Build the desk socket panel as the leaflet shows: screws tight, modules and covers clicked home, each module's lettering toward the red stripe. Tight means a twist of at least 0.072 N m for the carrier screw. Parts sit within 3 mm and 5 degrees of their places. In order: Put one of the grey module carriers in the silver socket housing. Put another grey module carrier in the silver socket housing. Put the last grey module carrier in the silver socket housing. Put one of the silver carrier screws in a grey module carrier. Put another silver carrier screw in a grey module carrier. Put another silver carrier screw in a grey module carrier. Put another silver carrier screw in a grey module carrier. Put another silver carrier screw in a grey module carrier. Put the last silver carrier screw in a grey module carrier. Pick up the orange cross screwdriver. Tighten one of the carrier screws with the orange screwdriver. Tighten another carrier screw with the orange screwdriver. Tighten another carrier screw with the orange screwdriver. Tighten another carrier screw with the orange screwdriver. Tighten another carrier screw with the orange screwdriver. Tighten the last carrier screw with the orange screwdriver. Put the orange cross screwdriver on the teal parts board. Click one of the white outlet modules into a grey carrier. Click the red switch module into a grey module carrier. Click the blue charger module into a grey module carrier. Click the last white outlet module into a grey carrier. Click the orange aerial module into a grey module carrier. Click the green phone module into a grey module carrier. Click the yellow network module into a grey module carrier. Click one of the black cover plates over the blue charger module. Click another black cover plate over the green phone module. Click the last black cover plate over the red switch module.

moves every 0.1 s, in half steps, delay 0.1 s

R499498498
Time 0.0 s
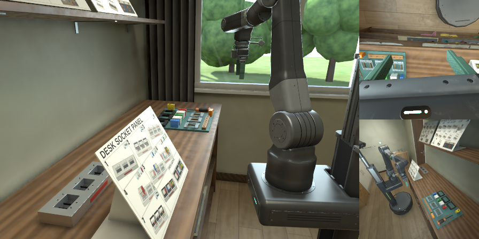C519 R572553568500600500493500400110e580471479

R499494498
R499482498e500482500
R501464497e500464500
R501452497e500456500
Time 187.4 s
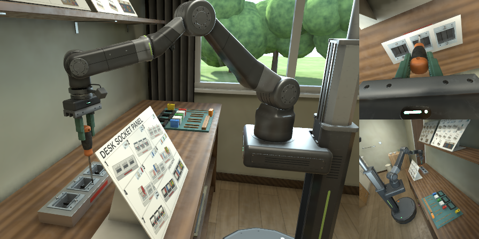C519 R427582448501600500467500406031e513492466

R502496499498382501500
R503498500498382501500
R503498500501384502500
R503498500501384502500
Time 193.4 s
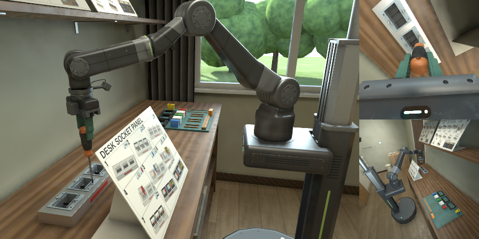C519 R427582447500600500584500446031e513492466

R504496502500384500500
R504496502498384501500
R504496502498384501500
R504498502501384502500
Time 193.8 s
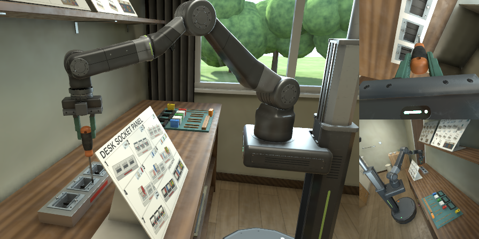C519 R427582447500600500595500531031e513491466

R504500502501390502500
R504504502500432500500
R502508503500484500500
R501506502500538500500
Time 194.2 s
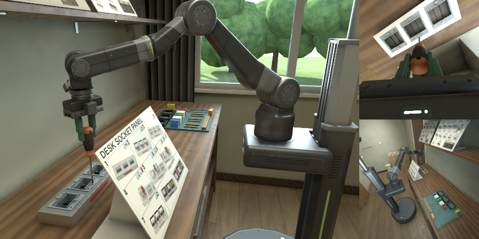C519 R427583447500600500559500581031e513491466

R501504502500578500500
R501502502500594500500
R501502502500598500500
R501502502500600500500
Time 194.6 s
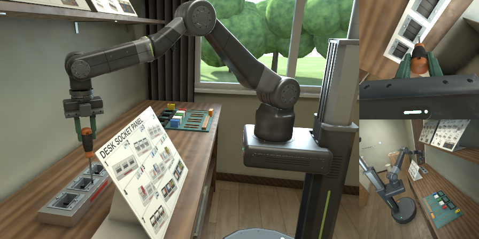C519 R427583447500600500593500537031e513492465

R503502500500600500500
R503502500500598500500
R501502502500598500500
R502502503499600498500
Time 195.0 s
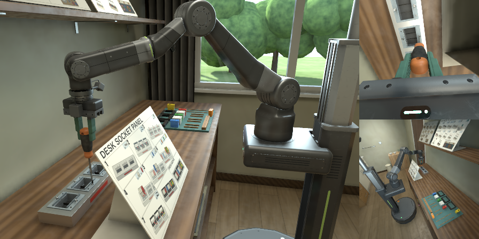C519 R427583447500600501593501464031e513492465

R502502503497600500500
R504502502498600501500
R503502500500592500500
R503502500500558500500
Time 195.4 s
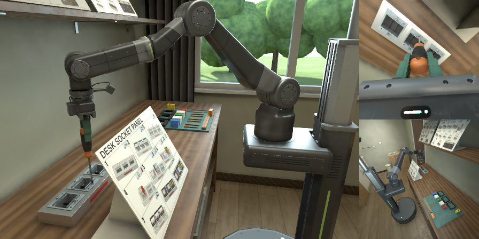C519 R427583448500600500544500410031e512492466

hold
hold
hold
R501502502499534498500
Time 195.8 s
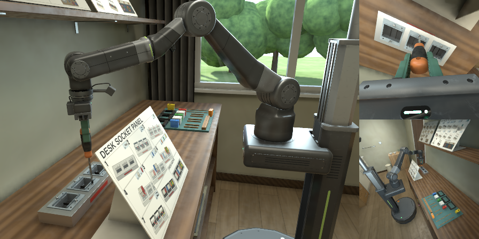C519 R427583448500600500529501404031e512492465

R501502502497568500500
R504502502498580501500
R504502502500576500500
R503502500500548500500
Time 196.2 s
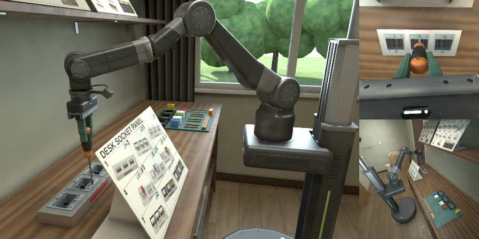C519 R427583448500600500476500403031e512492466

hold
R503502500498504501500
hold
hold
R503502500500536500500
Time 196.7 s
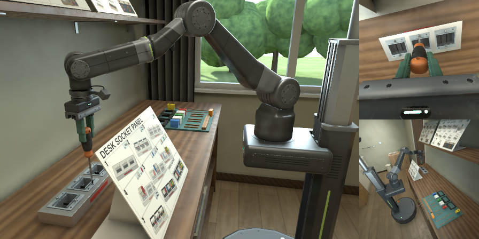C519 R427583448500600500469500405031e512492466

R503502500500570500500
R502502503498580501500
R502502503498576501500
R502502503498550501500
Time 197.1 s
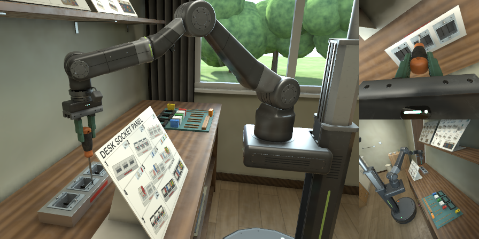C519 R427583448500600500434500424031e512492466

R503502500
hold
hold
R501498502500498500500
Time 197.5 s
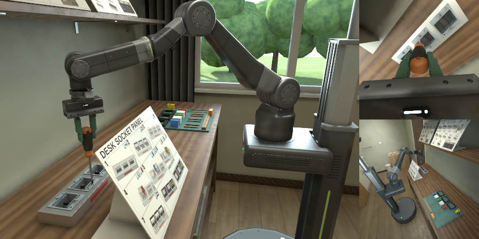C519 R427583448500600500420500439031e512492466

R501492502500490500500
R503470500498484501500
R503450500498474501500
R503462500500440500500
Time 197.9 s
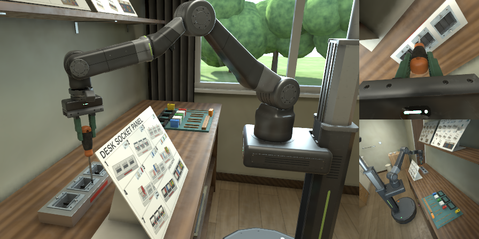C519 R427579448500600500426500432031e514490466

R502488499500406500500
R501498494500394500500
R501498492501392502500
R500498490501390502500
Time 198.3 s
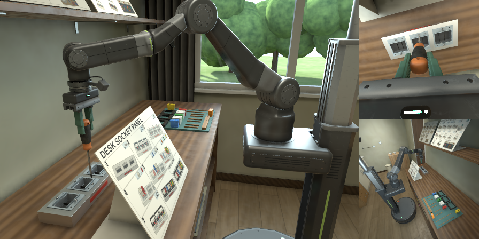C519 R427576447500600500476500403031e514490466

R500498490500390500500
R500498490500390500500
R502498489500390500500
R502498489500390500500
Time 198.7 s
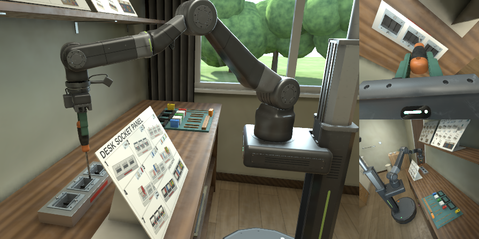C519 R426576444500600500556500417031e513491465

R502496489500390500500
R502496489500390500500
R501496492500390500500
R502498493498390501500
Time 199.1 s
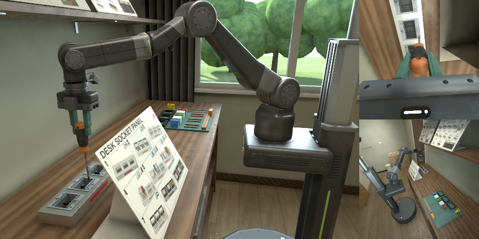C519 R426576442500600500599500486031e513493463

R503498498498390501500
R503498500501390502500
R503498500501398502500
R503498500500436500500
